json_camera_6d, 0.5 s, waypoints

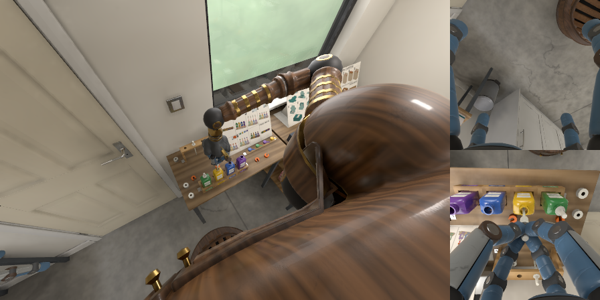R -42 52 794, 0 60 80, -97 -19 14, 5, tips 0 -12 180, 12 0 179, 0 13 180, -13 0 179. L -612 385 392, 0 57 82, 82 -47 32, 195, tips 0 110 179, 110 0 179, 0 -110 179, -110 0 179. Base. Head -35 55. Camera 1736, 0 -57 -82
{"right": {"position": [-0.042, 0.052, 0.794], "rotation": [-0.239, 0.774, -0.586, -0.971, -0.192, 0.142], "gripper": 0.005, "thumb": [0.000, -0.012, 0.180], "index": [0.012, 0.000, 0.179], "middle": [0.000, 0.013, 0.180], "ring": [-0.013, 0.000, 0.179]}, "left": {"position": [-0.612, 0.385, 0.392], "rotation": [-0.571, -0.675, 0.468, 0.821, -0.470, 0.325], "gripper": 0.195, "thumb": [0.000, 0.110, 0.179], "index": [0.110, 0.000, 0.179], "middle": [0.000, -0.110, 0.179], "ring": [-0.110, 0.000, 0.179]}, "base": [0.000, 0.000, 0.000], "head": [-0.607, 0.963]}

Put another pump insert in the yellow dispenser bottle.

{"right": {"position": [-0.042, 0.091, 0.850], "rotation": [-0.238, 0.777, -0.582, -0.971, -0.196, 0.135], "gripper": 0.000, "thumb": [0.000, -0.002, 0.174], "index": [-0.001, 0.000, 0.172], "middle": [0.001, -0.002, 0.172], "ring": [-0.002, 0.000, 0.172]}, "left": {"position": [-0.612, 0.385, 0.392], "rotation": [-0.571, -0.675, 0.467, 0.821, -0.470, 0.325], "gripper": 0.195, "thumb": [0.000, 0.110, 0.179], "index": [0.110, 0.000, 0.179], "middle": [0.000, -0.110, 0.179], "ring": [-0.110, 0.000, 0.179]}, "base": [0.000, 0.000, 0.000], "head": [-0.607, 0.963]}
